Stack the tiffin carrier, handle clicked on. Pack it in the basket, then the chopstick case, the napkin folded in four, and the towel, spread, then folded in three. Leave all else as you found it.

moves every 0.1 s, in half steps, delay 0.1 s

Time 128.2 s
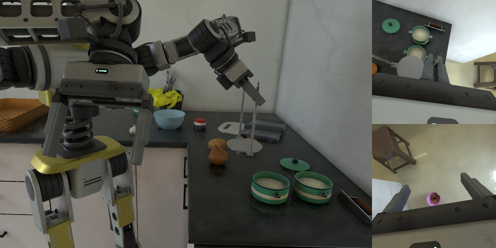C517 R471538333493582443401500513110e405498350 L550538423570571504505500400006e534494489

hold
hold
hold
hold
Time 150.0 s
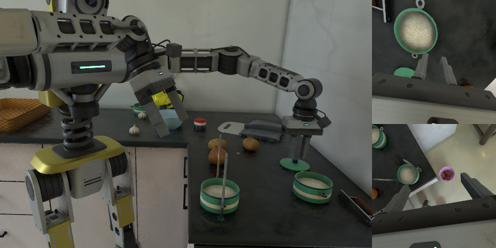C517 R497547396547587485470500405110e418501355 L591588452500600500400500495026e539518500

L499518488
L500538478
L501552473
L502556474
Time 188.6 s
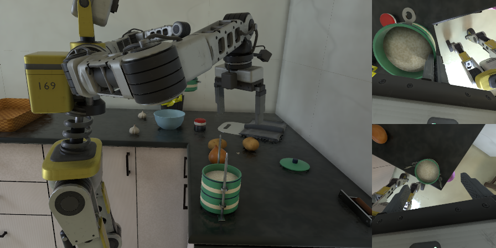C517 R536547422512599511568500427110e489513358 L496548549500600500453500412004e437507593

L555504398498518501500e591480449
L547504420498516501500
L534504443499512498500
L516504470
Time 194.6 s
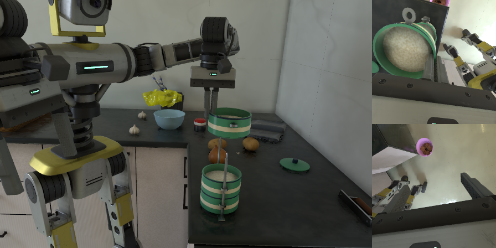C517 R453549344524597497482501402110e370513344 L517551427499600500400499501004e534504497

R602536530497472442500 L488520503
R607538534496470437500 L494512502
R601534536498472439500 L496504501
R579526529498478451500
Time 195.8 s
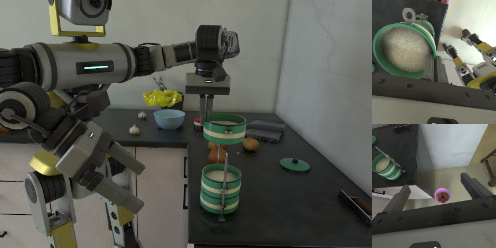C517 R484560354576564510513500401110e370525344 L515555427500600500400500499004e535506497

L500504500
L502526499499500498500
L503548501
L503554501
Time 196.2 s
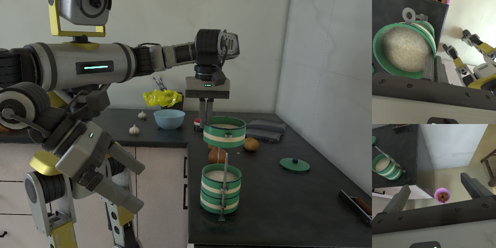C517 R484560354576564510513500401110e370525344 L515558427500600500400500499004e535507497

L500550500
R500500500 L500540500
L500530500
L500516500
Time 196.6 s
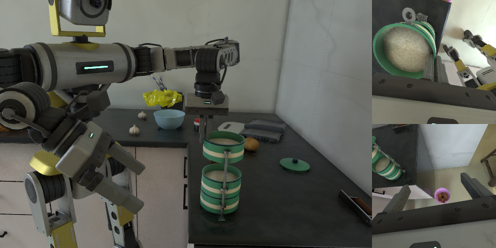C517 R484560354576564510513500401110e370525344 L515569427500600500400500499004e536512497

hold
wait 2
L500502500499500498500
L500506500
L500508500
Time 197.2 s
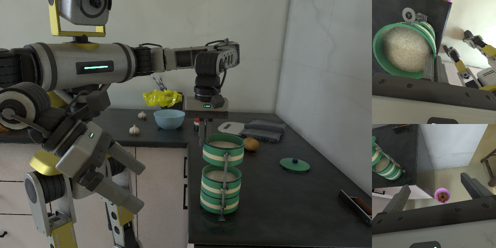C517 R484560354576564510513500401110e370525344 L515570427500600499400500499004e536513497

L500508500e500498500
Le499494498
Re502490499
hold
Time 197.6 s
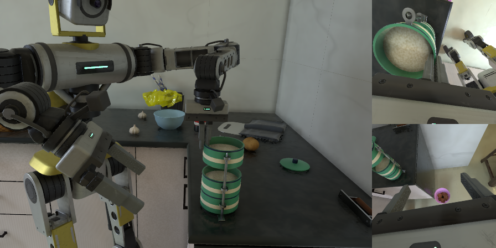C517 R484560354576564510513500401110e370525344 L515572427500600499400500499004e536513497

hold
hold
L498516501502502499500
L498534501504502499500
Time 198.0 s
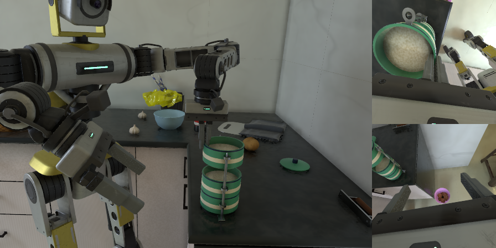C517 R484560354576564510513500401110e370523344 L515572427500600499400500499004e536513497

L500536500
L502528499
L500522500
L500518500
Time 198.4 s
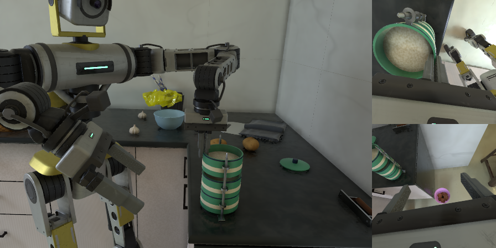C517 R484560354576564510513500401110e370523344 L515579427500600501400500500004e536516495

L500510500
L500502500
hold
hold
L500500500500500500522
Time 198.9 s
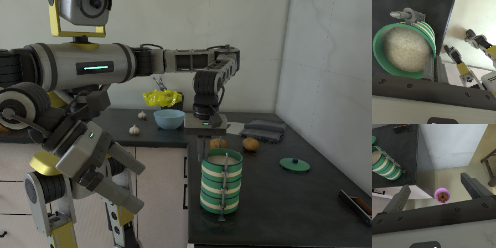C517 R484560354576564510513500401110e370523344 L515582427500600501400500500004e536518495

hold
hold
hold
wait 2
L500496500
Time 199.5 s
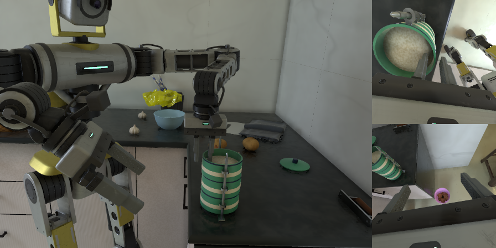C517 R484560354576564510513500401110e370523344 L515582427500600501400500500026e536518495

L498474501
L493448500
L477424501e496460498
L470414506500496500500e495452503
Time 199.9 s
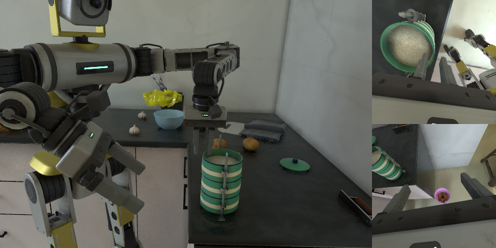C517 R484560354576564510513500401110e370523344 L513572427500600501400500500026e536513495

L508428526494482499500
L558452550490470499500
L590478570489468498500
L599494576491470497500
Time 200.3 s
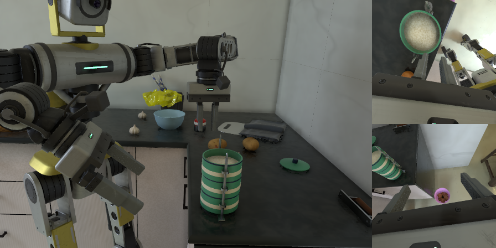C517 R484560354576564510513500401110e370523344 L522560437502600495402501482026e535510511

L597500579491472497500
L596500582492474496500
L596500582492476496500e468512584
L600500580492476496500
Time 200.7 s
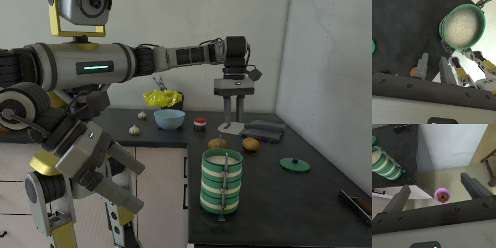C517 R484560354576564510513500401110e370523344 L541560453506599489406502465026e531514527

L600500577494476494500
L600500577494476494500
L600500577492474496500
L601500579492474496500
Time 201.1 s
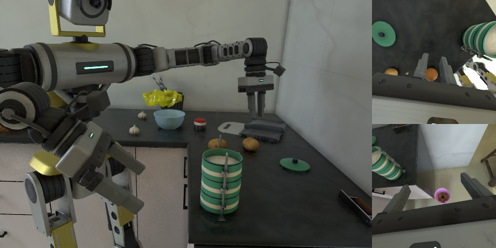C517 R484560354576564510513500401110e370523344 L563560470511598485414502448026e525517540

L601502579494476494500
L600508577493476493500
L597524572491474494500
L590546570491474494500
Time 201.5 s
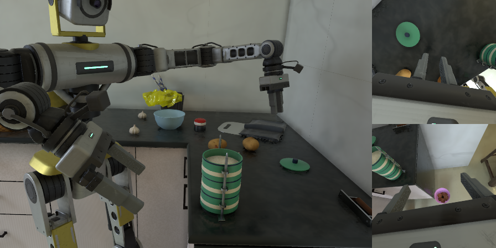C517 R484560354576564510513500401110e370523344 L587562489518597481428500431026e522519544

L578574558494476494500
L562596545496480493500e508512490
L544608530496482493500e509514492
L529606522497486495500e510516486
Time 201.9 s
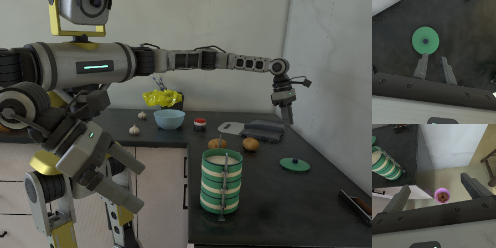C517 R484560354576564510513500401110e370523344 L601578499524595481438500421026e523521543

L519586514498490497500
L512562507499492496500
L506532501
L502510499
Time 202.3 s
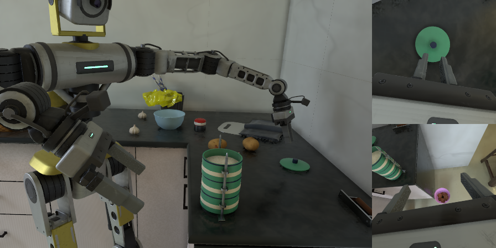C517 R484560354576564510513500401110e370523344 L604595502528594481444500417026e525524540

hold
hold
L510518493498500501524
L520536487
L525548483
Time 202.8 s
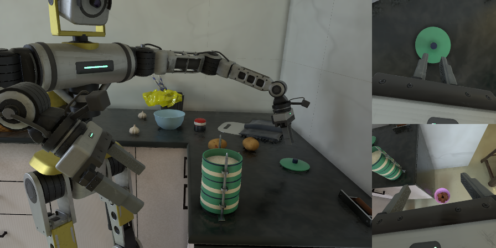C517 R484560354576564510513500401110e370523344 L606598501528594481444499417048e527526536

L524550486
L518546490
L508540494
L503536498
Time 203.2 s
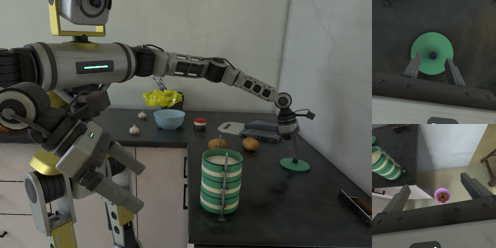C517 R484560354576564510513500401110e370523344 L610607499528594481444499417050e530531529

L502534499
L502520499
L500506500
hold
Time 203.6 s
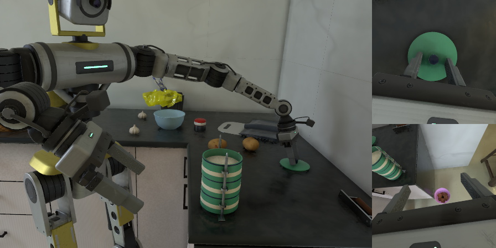C517 R484560354576564510513500401110e370523344 L611613498528594481444500417050e531534526

hold
L498506501498500501460
L498506501498500501460
L497508499501500502460
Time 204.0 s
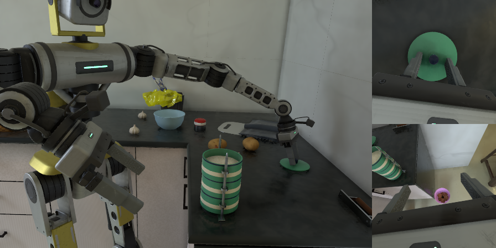C517 R484560354576564510513500401110e370523344 L611613498529594480445500417041e531534526

L499508498501500502500
hold
hold
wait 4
L498494497
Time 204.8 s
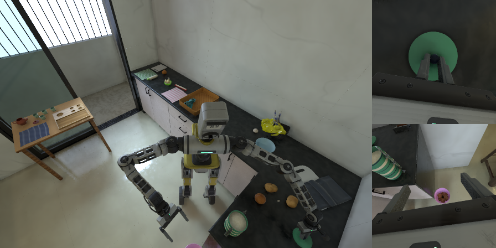C546 R495743298558564450435500424110e412707376 L687796299504594466401500486018e655718377

L496470499
L500432498e514460518
L500404500
L496388501500504500500
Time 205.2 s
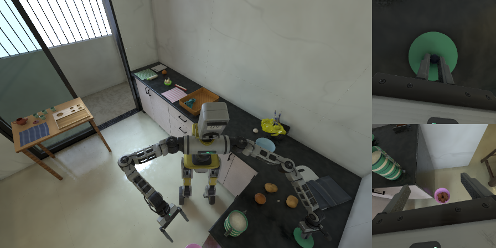C546 R495743298558565450435500424110e412707376 L687790299504594466401500486018e657713379

L488380502500510500500
L477376503500518500500
L467376504500524502500
L445388505500532502500
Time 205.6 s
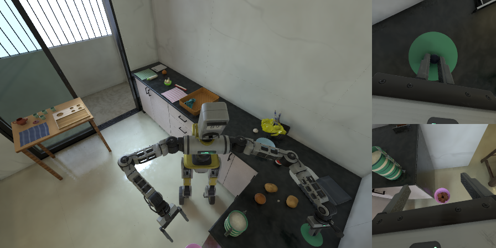C546 R495743298558564450435500424110e412707376 L683760299501594465400500496018e661704387

L418408507500540500500e504474519
L396434510500544500500
L379462514502546500500
L371482515502548500500
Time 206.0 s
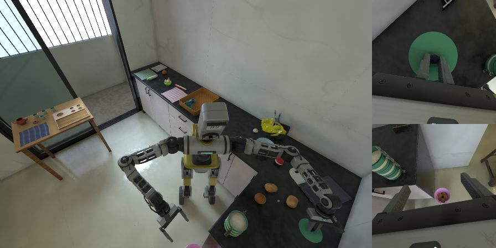C546 R495743298558564450435500424110e412707376 L665742301491594466403500525018e662700391

L367494515500548502500
L365500516500548502500
L365502516500546502500
L367500516500546502500e491488475
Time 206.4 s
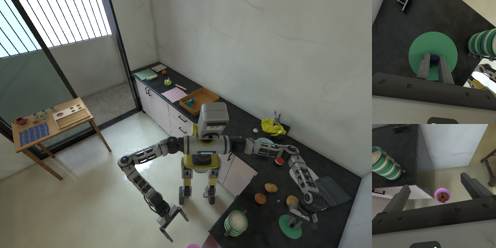C546 R495743298558564450435500424110e412707376 L636741305480594472418500557018e661700390

L367500516500548502500
L369500517500548500500
L368502519502548500500
L371502517502550502500
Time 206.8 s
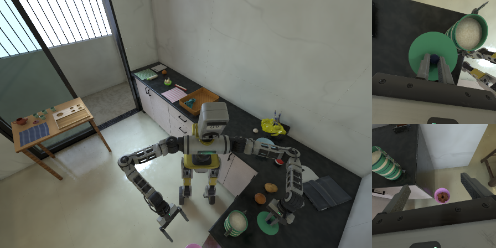C546 R495743298558564450435500424110e412707376 L608741309472594480443500582018e657698380

L375502518500554502500e464486437
L395504516500552502500
L426504512500542502500
L457504508500528502500
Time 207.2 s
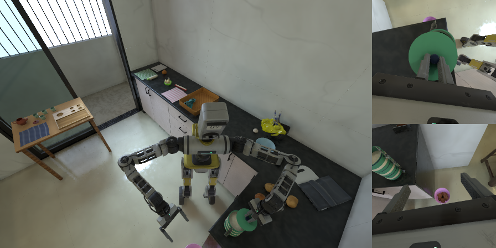C546 R495743298558564450435500424110e412707376 L585741312466594491474500597018e652696370

hold
hold
L500500500500500500500
L500500500
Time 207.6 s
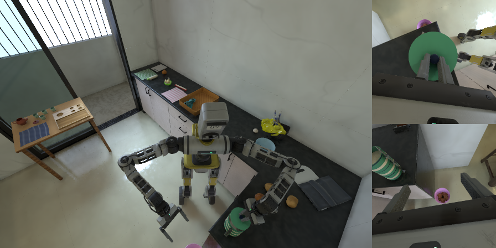C546 R495743298558564450435500424110e412707376 L579742313465594496487500599018e649696367

L502514500
L502540500
L502556500
L502554500
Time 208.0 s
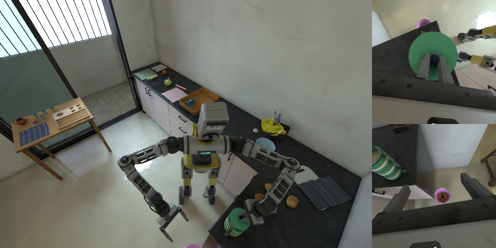C546 R495743298558564450435500424110e412707376 L579746313465594496487500599018e649698367

L500544500
L500534500
L500522500
L500510500
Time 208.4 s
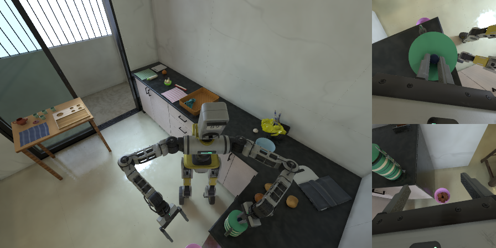C546 R495743298558564450435500424110e412707376 L580756313465594496487500599018e650702367

hold
hold
R480494513509500511500 L500500500500500500522
R458488529519500523500
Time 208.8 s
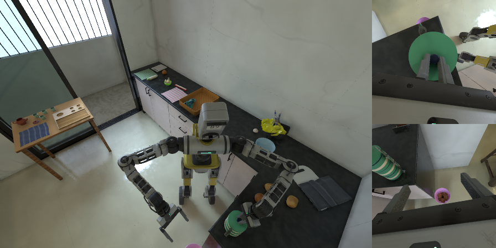C546 R495744298557566451435500424110e412706377 L580757313465594496487500599024e650702367

R435478546530500534500
R420472558539500543500 L500496500
R413468563540500548500 L500476500e498484500
R415470561538498545500 L500452498500500502500
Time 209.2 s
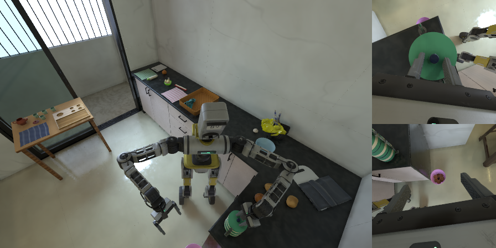C546 R482739307540585465435500424110e411702378 L580757313465594496487500599040e650702367

R431474549531500536500 L502428498500496502500
R453482534523500525500 L514416500498490500500
R476490517514500514500 L543432498494468501500
L573458496492446503500
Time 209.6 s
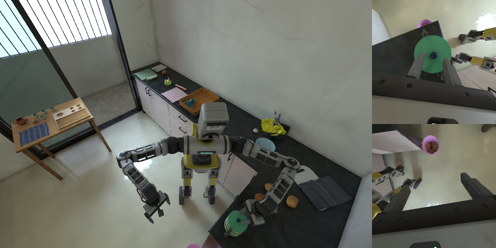C546 R468734317516598486435500424110e412698377 L581743313465593494483500599040e650697368

R500500502 L589478496490436503500e541498574
L592490494490432501500
L590496494490432501500
L592496492490434501500
